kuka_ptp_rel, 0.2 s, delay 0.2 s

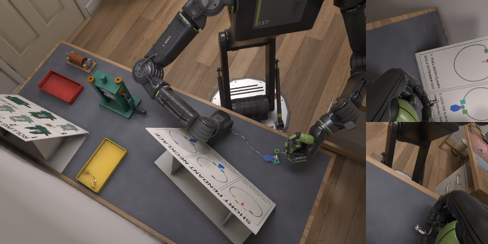R joints 42 53 -51 100 98 -97 -96, 350 -246 865, 2 -3 -100, -72 70 -3, 10, tips 17 29 107, 18 65 108, 6 43 75, -10 40 66, -22 39 59. L joints 31 22 -39 99 65 -47 92, 504 -56 975, -9 -100 -4, -79 4 61, 0, tips 17 -39 105, 19 -51 108, 7 -45 62, -10 -42 56, -22 -41 51. Torso joints 446. Base. Camera 778 -302 1871, -43 -7 -90, 10 99 -12

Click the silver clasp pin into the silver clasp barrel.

R: PTP_REL {A1 -0.30, A2 -0.33, A3 -0.26, A4 -0.50, A5 -0.44, A6 0.38, A7 -0.39}
R: GRIP(9.9)
L: PTP_REL {A1 0.04, A2 -0.04, A3 -0.01, A4 -0.10, A5 0.03, A6 0.00, A7 -0.04}
